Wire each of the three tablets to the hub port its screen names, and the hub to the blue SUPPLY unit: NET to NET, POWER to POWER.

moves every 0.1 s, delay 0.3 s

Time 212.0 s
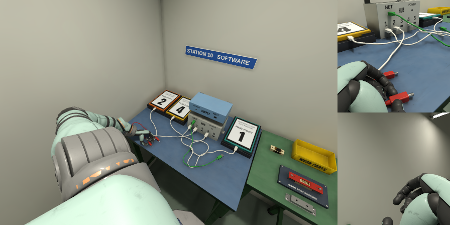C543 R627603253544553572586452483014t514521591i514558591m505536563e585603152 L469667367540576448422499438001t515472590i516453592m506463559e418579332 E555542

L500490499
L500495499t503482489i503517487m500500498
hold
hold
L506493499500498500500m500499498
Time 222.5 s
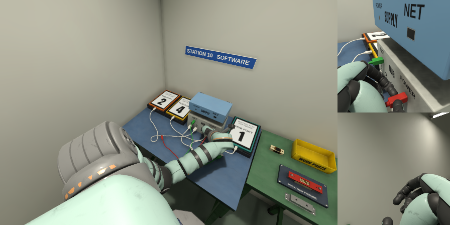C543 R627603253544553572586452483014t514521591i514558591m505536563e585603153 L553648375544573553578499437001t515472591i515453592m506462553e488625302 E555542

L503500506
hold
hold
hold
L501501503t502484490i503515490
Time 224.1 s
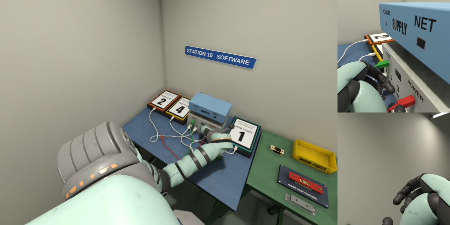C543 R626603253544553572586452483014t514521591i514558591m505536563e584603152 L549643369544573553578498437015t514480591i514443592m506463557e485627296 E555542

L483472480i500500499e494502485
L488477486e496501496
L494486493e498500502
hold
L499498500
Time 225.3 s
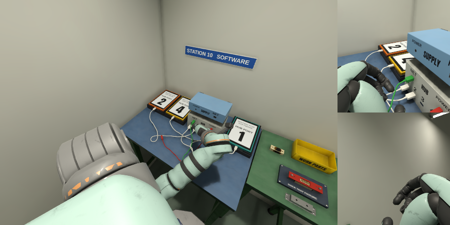C543 R627603253544553572586452483014t514521591i514558591m505536563e585603152 L540627357544573553578498437014t514479590i514442591m506464562e480628289 E555542

L516507499497514500500e499500500
L521509498497518499500e497500503
L525509496497521499500e496500505
L528509495498525499500e495500506
L531508493500528498500e494500506
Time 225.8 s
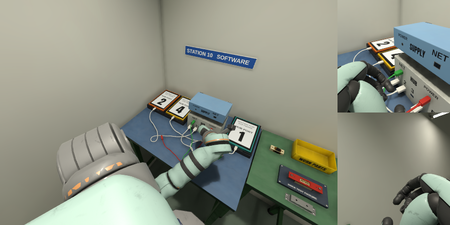C543 R627603253544553572586452483014t514521591i514558591m505536563e585603152 L545630357551575543568497427014t514479590i514442591m506464562e479628290 E555542

L533505491502530496500e494500507
L533501489505531494500e493500508
L532496488507531491500e493500508
L530489488510530487500e493500507
L527481489513527483500e493499507
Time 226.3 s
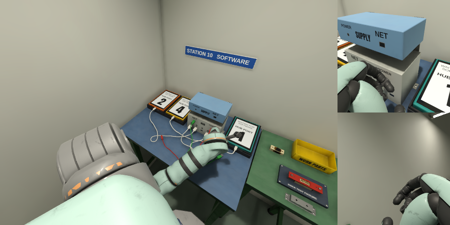C543 R627603253544553572586452483014t514521591i514558591m505536563e585603152 L563635353567573513526494403014t514479590i514442591m506464562e477628293 E555542

L522472491515522479500e494499506
L515462495516516474500e495499504
L507454500517510470500e496500502
L498449506516502467500e497500501
L487447513515494465500e498500500
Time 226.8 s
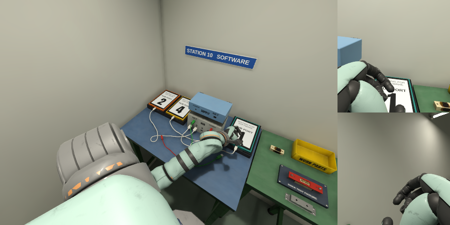C543 R627603253544553572586452483014t514521591i514558591m505536563e584603152 L581625346585550487473521406014t514479590i514442591m506464562e474628296 E555542

L474448521513486465500e499500498
L462454529509479466500e500501498
L451463534505473468500e500501498
L442476538500467471500e501500498
L435491540495463475500e502500497
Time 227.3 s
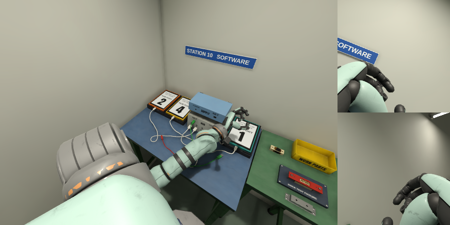C543 R627603253544553572586452483014t514521591i514558591m505536563e585604152 L575596354600494504506556417014t514479590i514442591m506464562e473628296 E555542

L432506538489462478500e502500497
L431520533483462481500e502501497
L432534526478462485500e503501496
L437545518473464487500e503500496
L443551510470468489500e503500497
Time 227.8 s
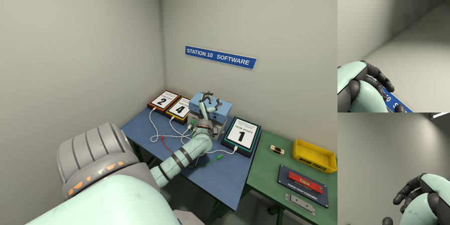C543 R627603253544553572586452483014t514521591i514558591m505536563e585603152 L544588374570457557571536439014t514479590i514442591m506464563e472628295 E555542

L451556502468472490500e503500497
L459559494466475491500e503500498
L466558488465479493500e501500499
L471555485465483494500e499500500
L474551484466487496500e496500502
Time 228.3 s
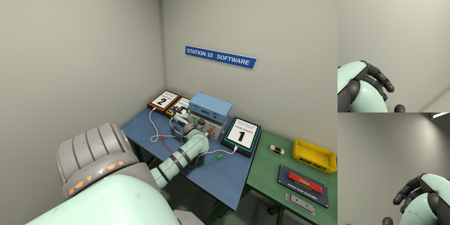C543 R627603253544553572586452483014t514521591i514558591m505536563e585603152 L507618384508495600600495492014t514479590i514442591m506464563e472629293 E555542

L476544485468491498500e494500503
L480535487471495499500e493500504
L483526489476497500500e493499504
L486519492482499500500e494499503
L490513494487500499500e495500502
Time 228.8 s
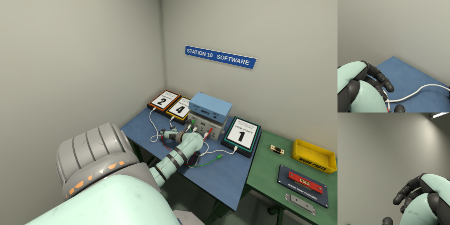C543 R627603253544553572586452483014t514521591i514558591m505536563e585603152 L492649375485555582597494522014t514479590i514442591m506464563e469628295 E555542

L493507496491500499500e497500502
L496502498495500500500e499500501
Le500500501
hold
hold
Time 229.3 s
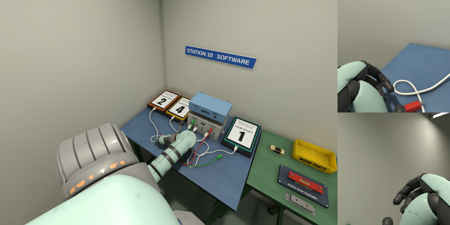C543 R627603253544553572586452483014t514521591i514558591m505536563e585603152 L486658371484575564597500524014t514479590i514442591m506464563e466628296 E555542

hold
L498503506t500499500i500501500
L496507512t500498500i500502500
L496509512t500492498i501508497m500500498
L496510510501501499500t500498500i500502500m499500500
L497509506t501493498i501507498m500500498
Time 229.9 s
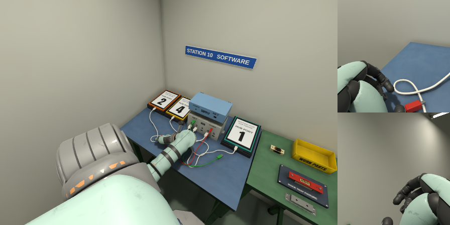C543 R627603253544553572586452483014t514521591i514558591m505536563e585603152 L486659372484576563597500524014t514479590i514442591m506464563e466628297 E555542

L498508502500500500500t500503501i499497502m500500501
L499506500
L500504500
hold
L499499500i500499500
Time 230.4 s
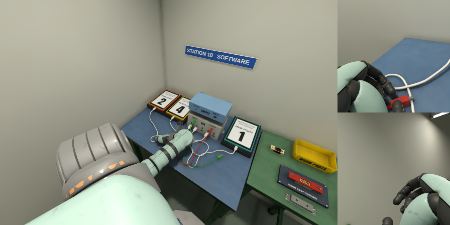C543 R627603253544553572586452483014t514521591i514558591m505536563e585603152 L485665377484575564597500524005t515473589i515448590m505464561e464627302 E555542

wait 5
L500498499
hold
L499499499
L499499499
hold
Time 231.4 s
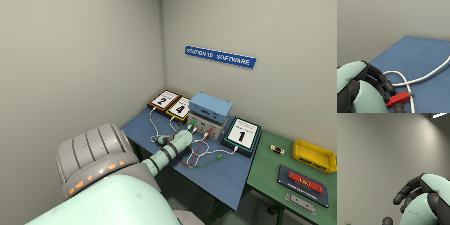C543 R627603253544553572586452483014t514521591i514558591m505536563e585603152 L485667377484575564597500524011t514477590i514444592m505464562e465627302 E555542

Lt500495500i500505500
hold
Li501505500
Li501505500
Li501505500
Lt500499500i500505500
Lt501499499i501504498
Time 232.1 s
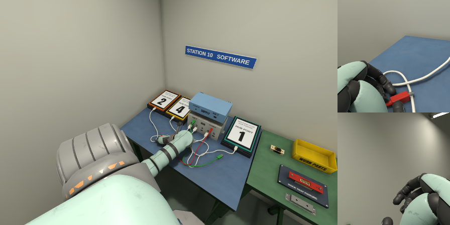C543 R627603253544553572586452483014t514521591i514558591m505536563e585603152 L485667377484575564597500524005t514473590i515448592m505464562e465627302 E555542

Lt502489494i503511492m500500498
Lt503480488i504518486m500500497
Lt503478486i505519485
L499496500t503477485i505521484m500500497
L499493499t503476484
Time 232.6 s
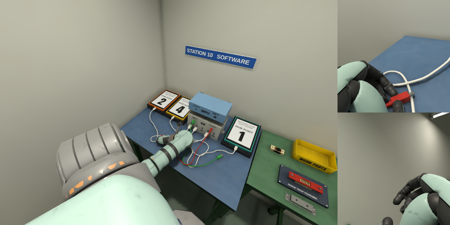C543 R627603253544553572586452483014t514521591i514558591m505536563e585603152 L485667377484575564597500524001t515472590i515453591m505464561e465627302 E555542

L499489499i505521483m500500497
L499485499
L499487500
L499494500i505522482m500500497
hold
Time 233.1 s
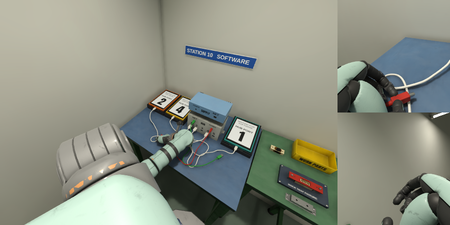C543 R627603253544553572586452483014t514521591i514558591m505536563e585603152 L485663377485575564597500524001t514472591i516453592m505464557e465627301 E555542

hold
hold
L499498499t505477483m500499499
L500495499500501500500
L502488500500503500500e497499500
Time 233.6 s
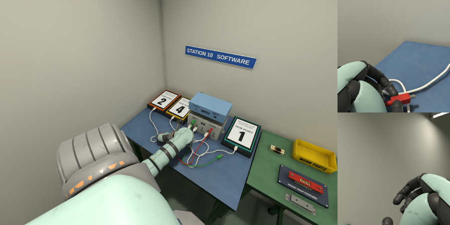C543 R627603253544553572586452483014t514521591i514558591m505536563e585603152 L485661377484575564597500524000t513472591i516453593m506464554e465627301 E555542

L504480500500505499500e497500499
L507474499500509499500e496501496
L510471498500512499500
L514467498500514499500
L517466497500515499500
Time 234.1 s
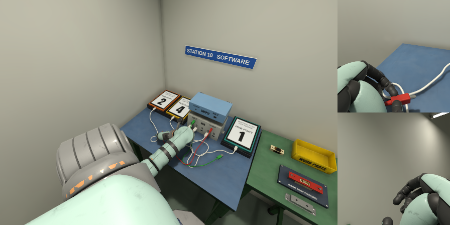C543 R627603253544553572586452483014t514521591i514558591m505536563e585603152 L487655377489576565598499518001t513471591i516453593m505463553e463627300 E555542

L520467497500516499500
L523468497500517499500
L527471498500517499500
L530474500499516499500e508498510
L532478503499516498500
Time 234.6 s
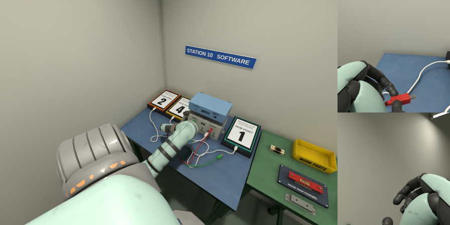C543 R627603253544553572586452483014t514521591i514558591m505536563e585603152 L496639376507576565600497492001t513471591i516453593m505463553e464628298 E555542

L533482506499516498500
L531487510499516499500
L528491514500514499500
L524495516500509499500
L519498516500504499500
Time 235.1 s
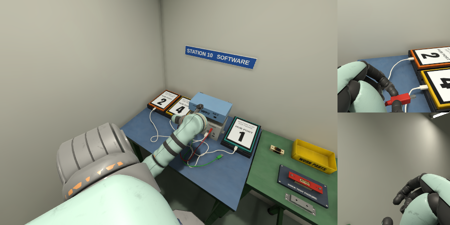C543 R627603253544553572586452483014t514521591i514558591m505536563e585603152 L514627376529577558592495461001t513471591i516453593m505463553e469626304 E555542

L513500514
L508500510
L503499504
L500499501
hold
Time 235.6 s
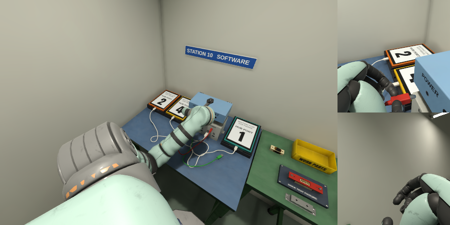C543 R627603253544553572586452483014t514521591i514558591m505536563e584603152 L527625385537577552586494449001t513471591i516453593m505463553e475623314 E555542

hold
hold
L500498501
L502498502
L502498502
L501498502
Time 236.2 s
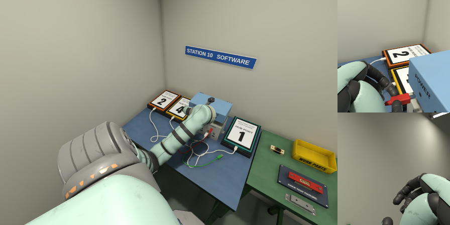C543 R627603253544553572586452483014t514521591i514558591m505536563e585603152 L528625386537576553585494449001t513471591i516453593m505463553e476622314 E555542

L501498502
L501499502
L500499501
hold
hold
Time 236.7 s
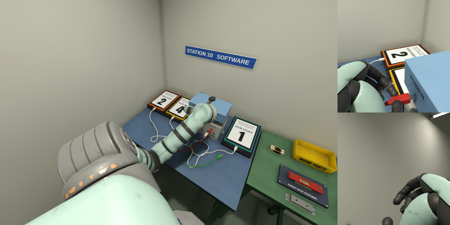C543 R627603253544553572586452483014t514521591i514558591m505536563e585603152 L529625388537576553586494449001t513471591i516453593m505463553e477622315 E555542

L500499501500499500500t507474480i506524477
L501499501500498500500t507473479i507524476
L502499502
L503498504
L503498505
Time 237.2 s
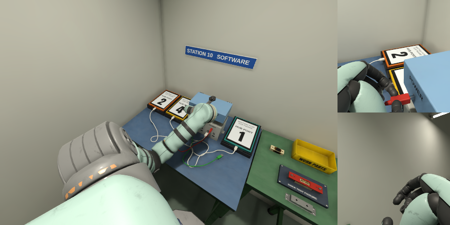C543 R627603253544553572586452483014t514521591i514558591m505536563e585603152 L530625388536576553586494450001t513471591i516453593m505463553e478622316 E555542

L503499505
L504499505
L504500505
L503500504
hold
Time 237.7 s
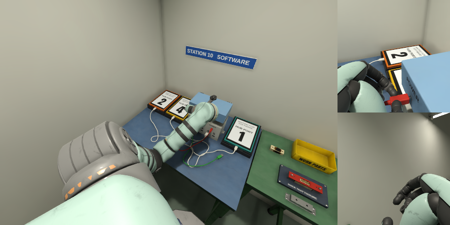C543 R627603253544553572586452483014t514521591i514558591m505536563e585603153 L531625390536576553586494450001t513471591i515453593m505463553e479621317 E555542

L501499502
hold
Lt505478485i505520483
L500499501t502492496i502508496
L499500500t500501500i500499500
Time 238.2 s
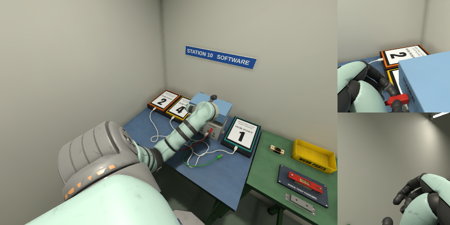C543 R627603253544553572586452483014t514521591i514558591m505536563e585603153 L531625390536576553586494450001t514471591i515453593m505463553e480621317 E555542

Lt500502500
L500499499t500502500i499498500
Lt500503500i499498500
Lt500505500i499493499m500500501
L496499496500502502500t500503500i499493499m500501505
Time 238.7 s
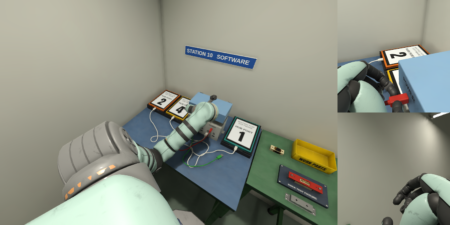C543 R627603253544553572586452483014t514521591i514558591m505536563e585603152 L531625390536576553586494450003t514473591i515452593m505463553e479621317 E555542

L494500492501505504500t501501500i500496499m500501506
L493500491501507504500t501499500m500501506
L494500492500507504500i500501500m500500505
L496501496500504503500
L498501499
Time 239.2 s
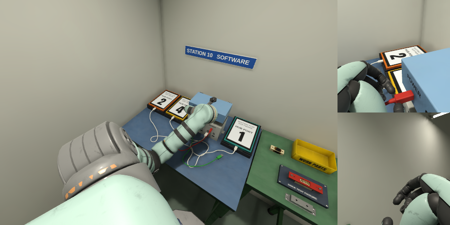C543 R626603253544553572586452483014t514521591i514558591m505536563e584603152 L529626387536578552583498444009t514476591i515445592m505464559e475622315 E555542

hold
hold
hold
L499498500t500498500i500503500
L499497501t500496500i501505500
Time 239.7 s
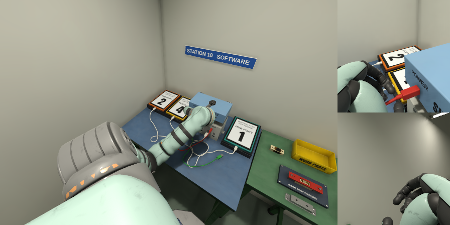C543 R627603253544553572586452483014t514521591i514558591m505536563e584603152 L528626386536579550581500441008t514476591i515446592m505464562e473622314 E555542

Li501505500
Lt500497500i501505500
Li500505500
L500499500t500498500i500505500
L500499501t500497500i501505499
L501498502t500496500
